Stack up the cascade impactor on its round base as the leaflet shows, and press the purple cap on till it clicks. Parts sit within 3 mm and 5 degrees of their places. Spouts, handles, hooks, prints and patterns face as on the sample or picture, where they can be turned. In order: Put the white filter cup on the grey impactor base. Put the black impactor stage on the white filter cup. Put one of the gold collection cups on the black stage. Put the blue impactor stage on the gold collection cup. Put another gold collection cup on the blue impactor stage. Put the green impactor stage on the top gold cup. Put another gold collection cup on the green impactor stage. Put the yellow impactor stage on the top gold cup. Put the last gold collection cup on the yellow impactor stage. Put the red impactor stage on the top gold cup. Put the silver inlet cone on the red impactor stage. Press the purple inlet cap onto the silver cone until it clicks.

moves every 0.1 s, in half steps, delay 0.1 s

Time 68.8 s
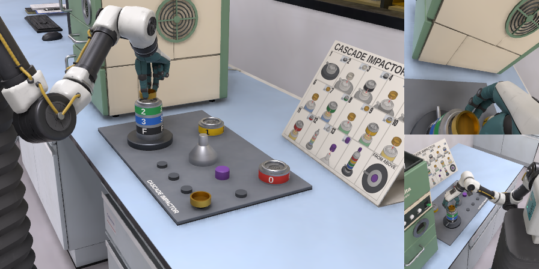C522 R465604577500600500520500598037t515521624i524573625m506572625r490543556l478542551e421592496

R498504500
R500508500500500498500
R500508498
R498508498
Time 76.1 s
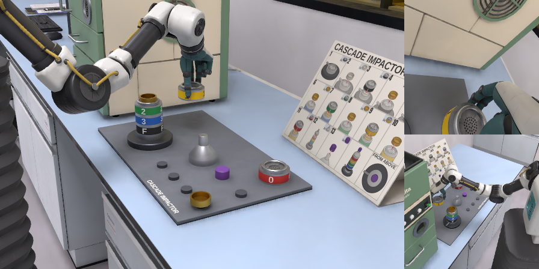C522 R489602586501600500519500598064t515507625i524586625m506586625r490541557l478541551e435583507

R409452466
R411478466
R418504469
R435522476
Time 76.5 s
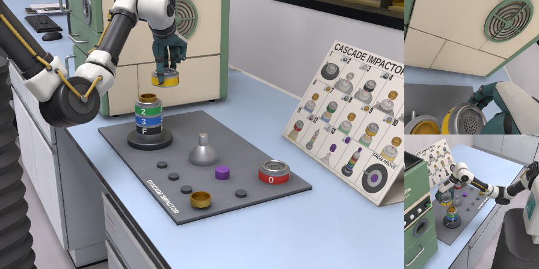C522 R472595579501600500519500598064t515507625i524586625m506586625r490542556l478541551e429588499

R459526486
R481520495
R492508499
hold
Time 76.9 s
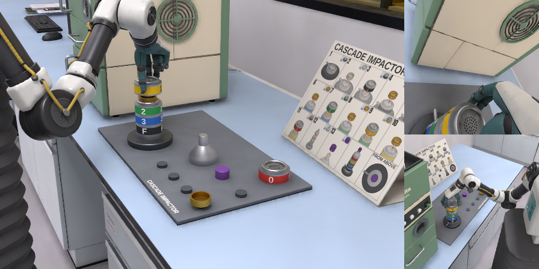C522 R465600576500600500519500598064t515507625i524586625m506586625r490542556l478541551e423591496

hold
hold
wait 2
R498498502
hold
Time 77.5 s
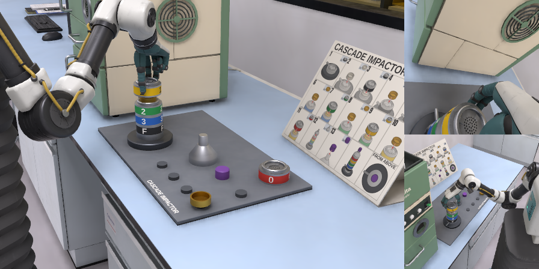C522 R465600576500600500519500598064t515507625i524586625m506586625r490542556l478541551e423591496

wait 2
R498498500
R498502500500502500500
R498508500
R498508500500504500500
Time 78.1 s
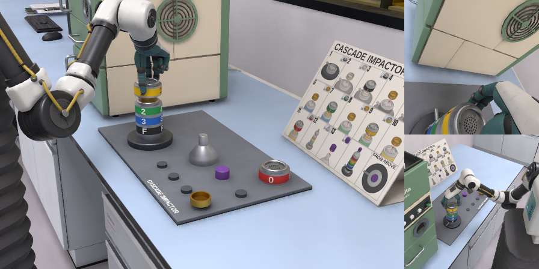C522 R465601577500600500520500598064t515507625i524586625m506586625r490542556l478541551e422592496

R498508500
R496508501
R496508501
R498508500
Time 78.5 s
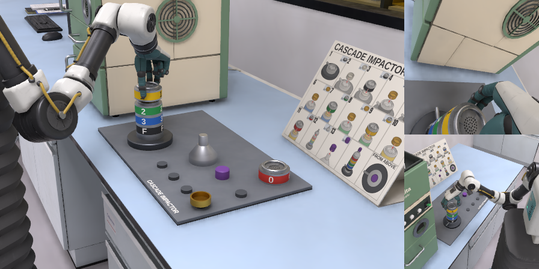C522 R465603576500600500521500598064t515507625i524586625m506586625r490542556l478541551e421592496

R498508500
R498508500
R498506502
hold
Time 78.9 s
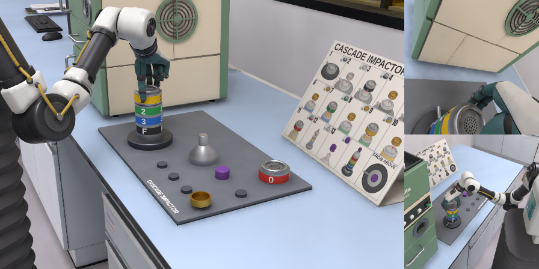C522 R465606576500600500521500598064t515507625i524586625m506586625r490542556l478541551e420593496

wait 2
Rt500514499i499493500m500493499
Rt499500500i500499500m500499500
Rt500498500i500502500m500502500
Rt500497500i500504500m500504500
Rt501492500i500510500m500510500r500499502l500499501
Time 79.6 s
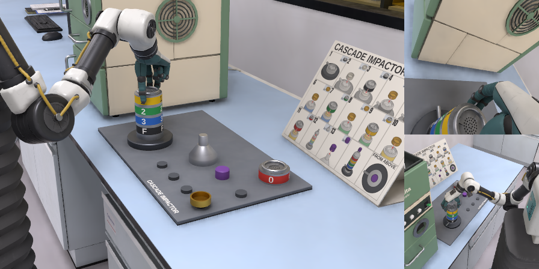C522 R465606577500600500521500598070t515504624i524589625m506588625r490542556l478541551e420593496

R498498500r500497503l501498505
Rt500496500i500505500r500499506l500499504
Rr500500504l500499503
R496490501i500499500r500500503l500500502
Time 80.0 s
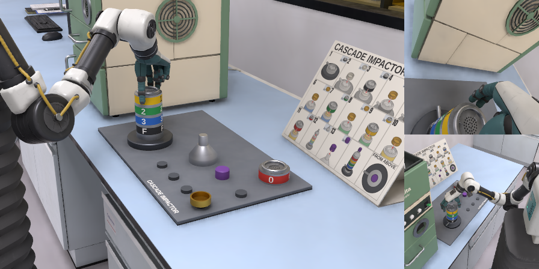C522 R465606577500600500521500598085t515497624i524597625m506596625r490540562l478540555e420593496

R496476501r500500502
R500458502500498498500r500500502l501500502
R508444499r500500502
R525442492500494500500r500500502l500500502
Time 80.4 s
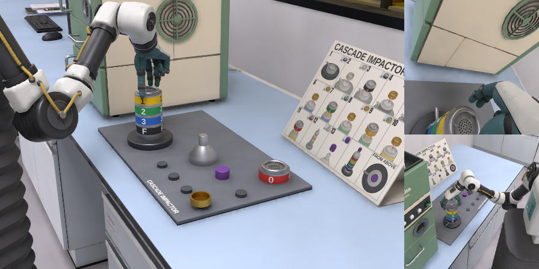C522 R466599577501600500520500598084t515497624i524596625m506597625r490540564l479539557e424591497

R547452480500488500500r500500502l500500502
R572472466500484500500
R586492454500480500500
R590506443500476502500
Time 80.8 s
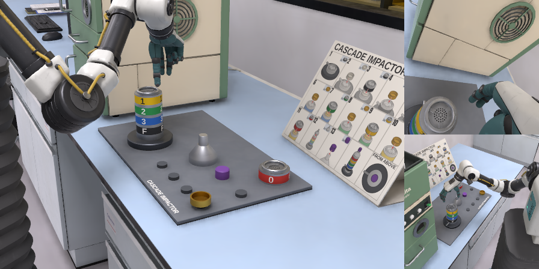C522 R479593570501600500510500600084t515497624i524596625m506597625r490540566l478539559e442577483

R587516435500474502500
R576522431502474500500
R567528426502474500500
R556532422500472500500
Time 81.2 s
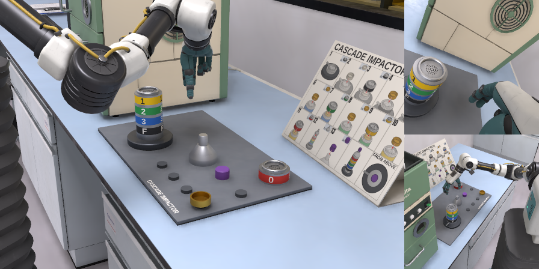C522 R496598556500600500491500600084t515497624i524596625m506597625r490540566l478539559e453560469

R548534421500472500500
R538536419500470498500
R531540414500470498500
R522542407500470500500
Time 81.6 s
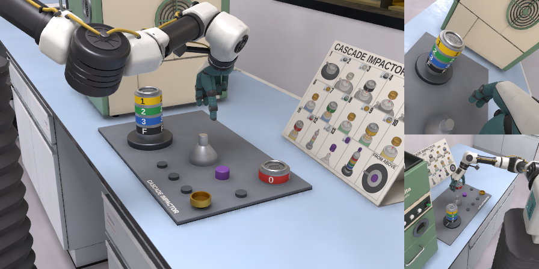C522 R505606539501600500470500596084t515497624i524596625m506597625r490540566l478539559e455552464

R515544402500470500500
R506544400498470500500
R496544399498470500500
R486544399500472500500
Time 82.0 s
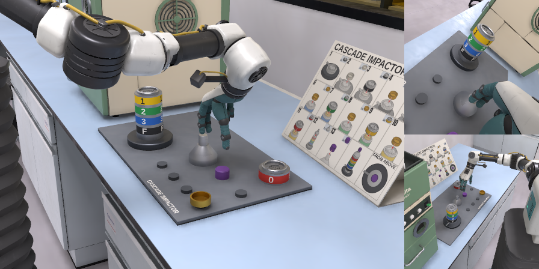C522 R507616518500600500451500587084t515497624i524596625m506597625r490540566l478539559e456548460

R478544398500474498500
R470544403500476498500
R466540412498480500500
R469534430498486500500
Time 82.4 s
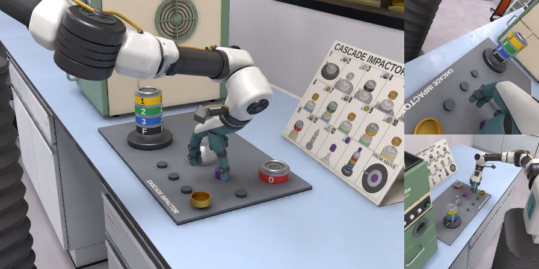C522 R503626499500600501437500578084t515497624i524596625m506597625r490540566l478539559e454543454

R476524453498490500500
R484512478
R491502493
R496496501500500500500
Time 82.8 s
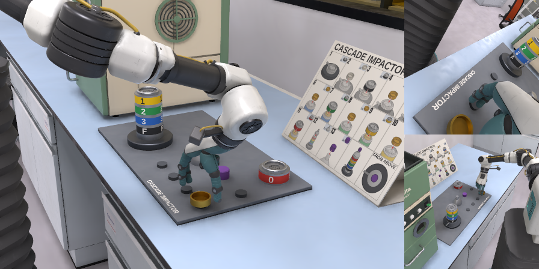C522 R500630492500600500434500575084t515497624i524596625m506597625r490540566l478539559e454542452

hold
hold
hold
R498508500t500506500i500494500m500494500
R498518500t500512500i500488500m500488500
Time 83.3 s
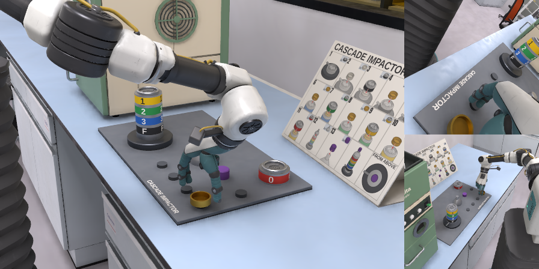C522 R500630492500600500434500575081t515499625i524594626m506595625r490540566l478539559e453543452

R498522502t500503500i499500500m500499500
R498516502t500508500i499497500m500497500r500500499l501500499
Rt500504500i500496500m500496500r500501500l501500500
Ri500496500m500495500r500500501
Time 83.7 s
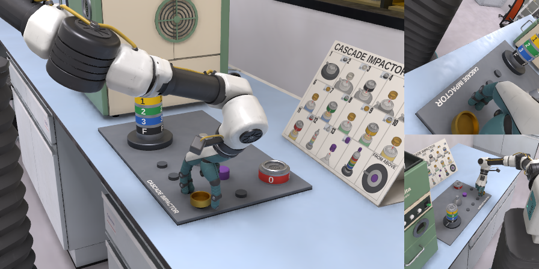C522 R500635492500600500434500575064t515508625i523587626m506588625r490540566l479539559e452549454

Rt500501500m500499500r500500501l500500501
Rt500512499i500495500m500495499r500500498l500500499
Rt499500500i500499500m500498500r500500499l500500501
Rt500506500i500496500m500495500r500500499l500500499
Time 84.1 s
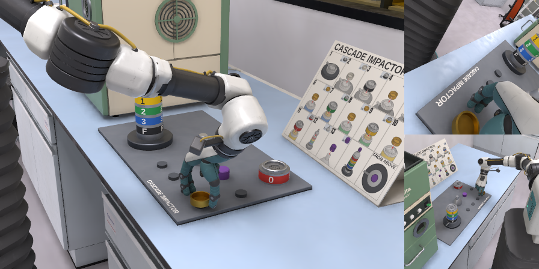C522 R500634492500600500434500575053t515515624i523583626m506583625r490540565l479539559e452549454

Rt500508500i500490500m500490500r500500501l500500501
Rt500511500i500489500m501488500
Rt500509500i500488500m501488500
Rt500502499i500498499m500501499
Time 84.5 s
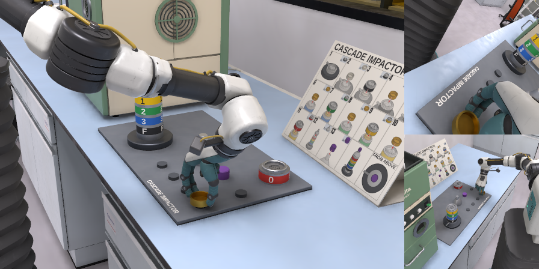C522 R500634492500600500434500575039t515520625i524574626m507573626r490540566l479539560e452549454

Rt501510498i499497499m499500499r500500497l500500497
Rt502518496i499495498m499497498l501500497
R498490502500502500500t502516496i499493498m500494498r500500497
R499480506t502516496i499489498m500491498r500500497l501501497
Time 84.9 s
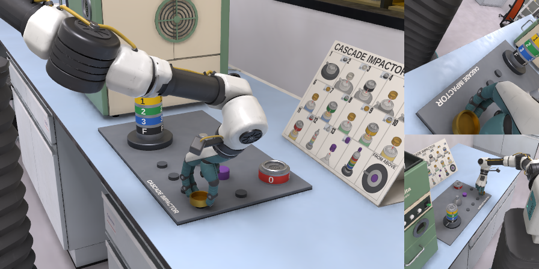C522 R500634492500600500434500575038t515523624i524576625m506574625r490540563l479539557e452548454

R507466521498508500500i499488498r500500497
R517458546498516500500r500500497l500500498
R526454573500524500500m500493498r500500497l500500498
R529454593500532500500
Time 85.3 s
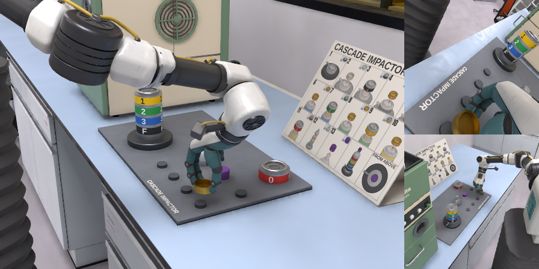C522 R504627500500600499442500582037t515522624i524575625m506573625r490540559l479540554e454546455

R523454604500538500500r500501498l500501498
R517454607500544500500
R507456604502546500500
R498456602502546498500r499501499l500501499
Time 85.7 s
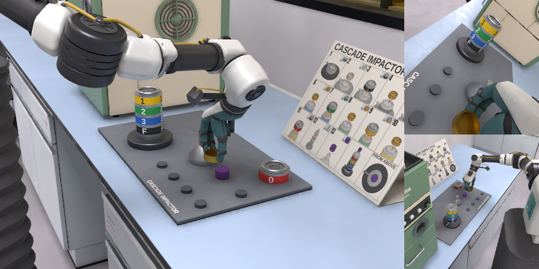C522 R508618522499600499468500595037t515522624i524575625m506573625r491541558l479541552e455548458

R491458593500546498500
R483460586500544500500
R476462581500544500500r500501499l500500499
R472462575502542500500
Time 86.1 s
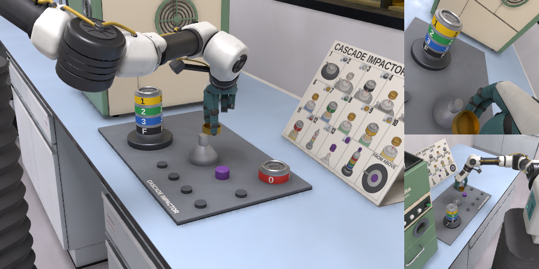C522 R505611540499600499499501600037t515522624i524575625m506573625r490542557l478542551e453551459

R465460572502542500500
R457460574500544500500
R447458575500546500500
R437456577500548498500
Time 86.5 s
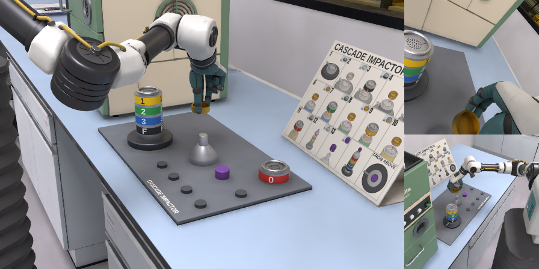C522 R497603555499600500530501595037t515522624i524575625m506573625r490542556l478542551e448564465

R430456572500548498500
R429460564500544498500
R428466556500538500500
R423474551498536500500
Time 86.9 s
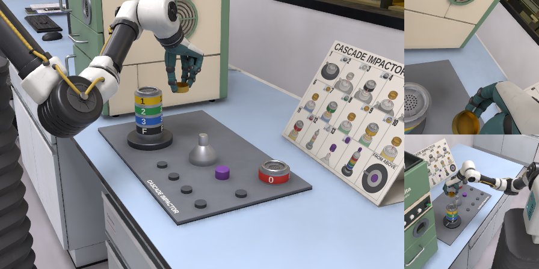C522 R483595568500600501558500582037t515522624i524575625m506573625r490542556l478542551e433585489

R418482545498532500500
R423496535498526500500
R431510525498520500500
R456522513498514498500
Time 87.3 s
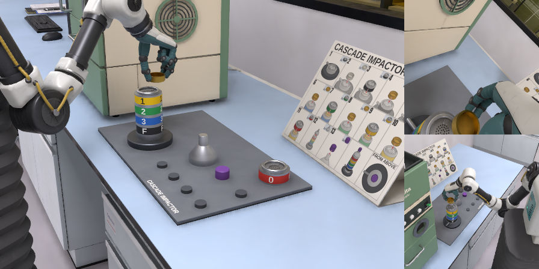C522 R468594576499600501573500568037t515522624i524575625m506573625r490542556l478542551e408595514

R479524505498508498500
R494516501
R498506500
hold
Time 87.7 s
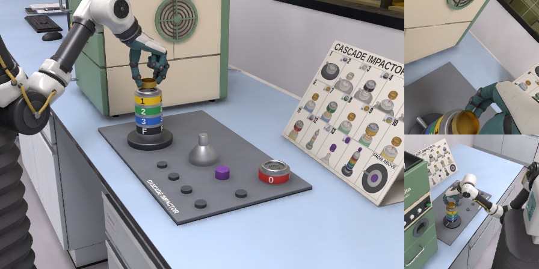C522 R465597577500600500575500566037t515522624i524575625m506573625r490542556l478542551e402595516

hold
hold
R496500501
R496506499
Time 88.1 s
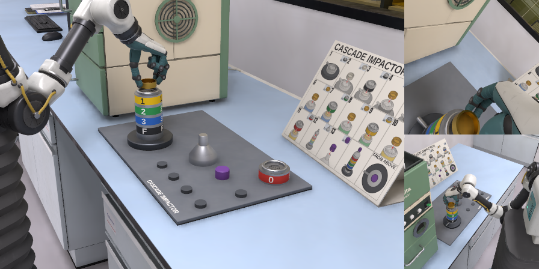C522 R465598577500600500575500566037t515522624i524575625m506573625r490542556l478542551e401595516

R497508496
R497508496
hold
hold
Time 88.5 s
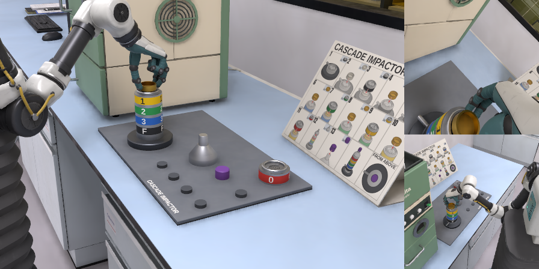C522 R465600576500600500575500566037t515522624i524575625m506573625r490542556l478542551e401596514

hold
R496498501t501509498i499494499m500496499
Rt500501500i500499500m500499500
R498498500t500498500i500502500m500502500
Rt500497500i500504500m500504500
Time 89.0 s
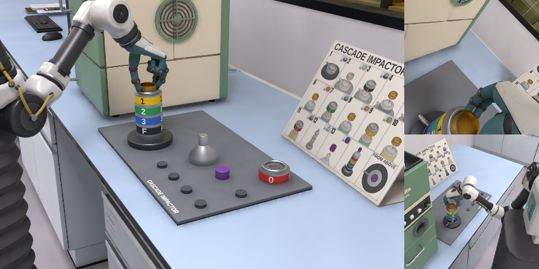C522 R465600576500600500575500566040t515520624i524576625m506574625r490542556l478542551e400596514

Rt500491500i500509500m500509500r500499502l500499501
Rt500479500i500520500m500520500r500499504l500499504
Rt500480500m500519500l500499503
Rr500499506l501499505
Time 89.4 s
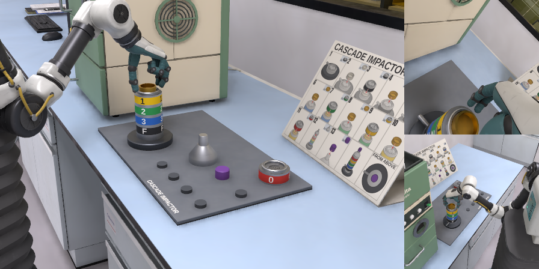C522 R465600576500600500575500566077t515501624i524594626m506593625r490541559l478540554e401596514

hold
Rr500499505l500500503
R498492500r500500502l500500502
R498478500r500500502
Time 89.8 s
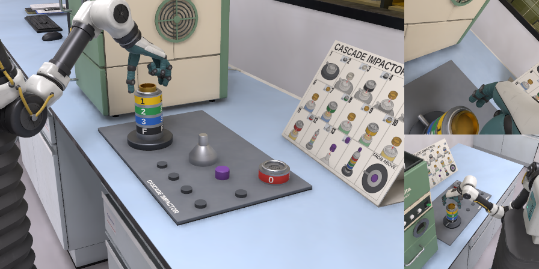C522 R465600576500600500575500566086t515496624i524597625m506597625r490540565l478540558e401596514

R504472497
R517476489l501500501
R534492474
R558512458l500499501
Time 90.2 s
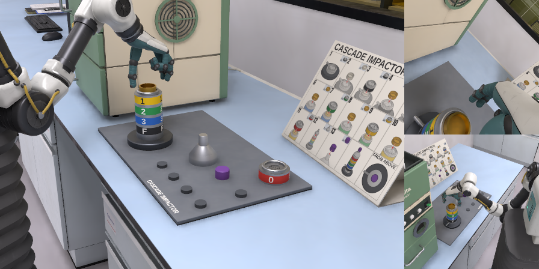C522 R468596574500600500575500566086t515496624i524597625m506597625r490540566l479540559e408595511

R575530448
R582538442
R582540442
R584540442
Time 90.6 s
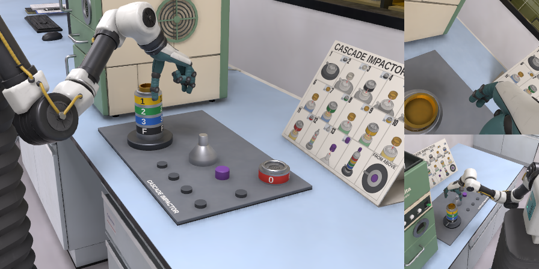C522 R485604562500600499575501566086t515496624i524597625m506597625r490540566l478539560e427589486

R584540442502500500500
R584538442
R586538442
R586536442
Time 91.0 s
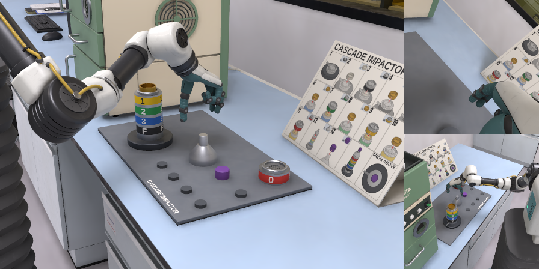C522 R503612550499600500575500566086t515496624i524597625m506597625r490540566l478539560e439576469

R588534439
R588532439
R590530439
R590528439
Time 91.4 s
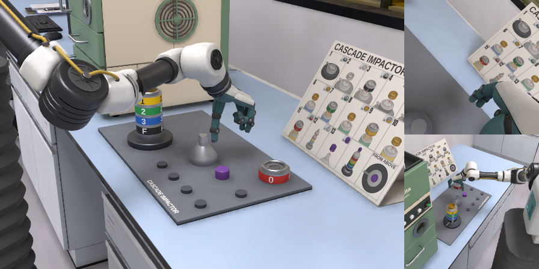C522 R522620537499600500575500566086t515496624i524597625m506597625r490540566l478539560e445568466

R584524442
R580522445
R566520455
R544516471
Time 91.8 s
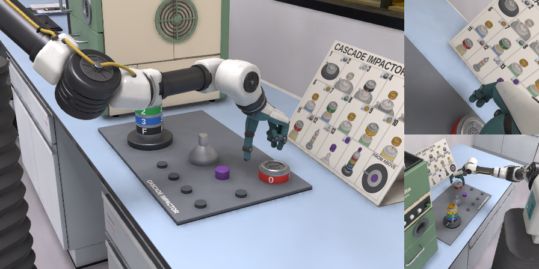C522 R539625526499600501575500566086t515496624i524597625m506597625r490540566l478539560e450566473

R522510484
hold
hold
hold
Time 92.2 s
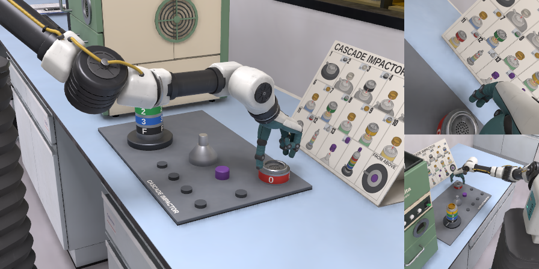C522 R542627524500600500575500566086t515496624i524597625m506597625r490540566l478539560e451566476

R498496500
R498498500
R498512498
R498526498
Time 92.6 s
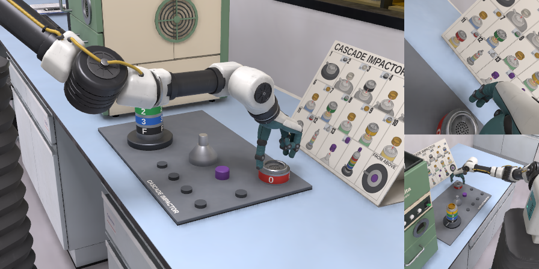C522 R542628524500600500575500566086t515496624i524597625m506597625r490540566l478539560e451566477

R498530498
R498526500
R496514501
R496502501
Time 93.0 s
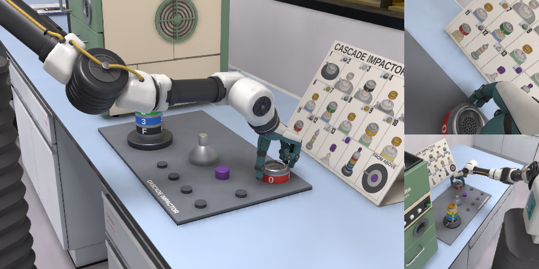C522 R543634524500600500575500566086t515496624i524597625m506597625r490540566l478539560e451568481

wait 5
R496494501
hold
hold
hold
Rt500512500i500489500m500489500
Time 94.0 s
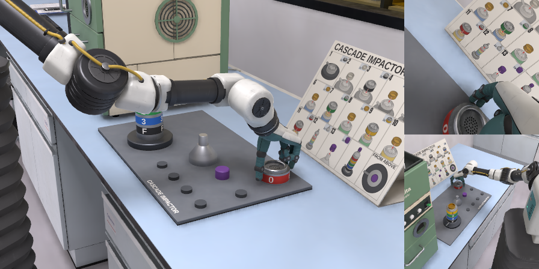C522 R542634524500600500575500566086t515496624i524597625m506597625r490540566l478539560e451568481

Rt500514500i500487500m500488500
Rt500513500i500488500m500488500
Rt500503500i499500500m500499500
Rt501513500i499496500m500496499r500500498l501501498
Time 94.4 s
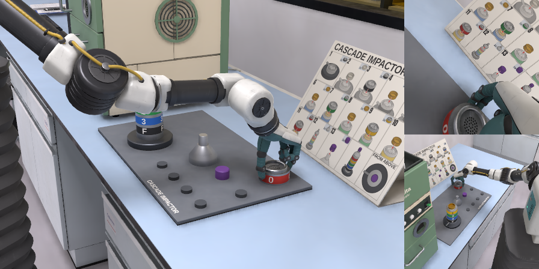C522 R542634524500600500575500566067t515505624i524587625m506587625r490540566l478539560e451568481

Rt501523499i499491500m500491499r500500497
R496492501t501526498i499488500m500488499r500500497l501501497
R494482503t501527496i499485499m500485498r500500497
R485468510498500498500r500500497l500500498
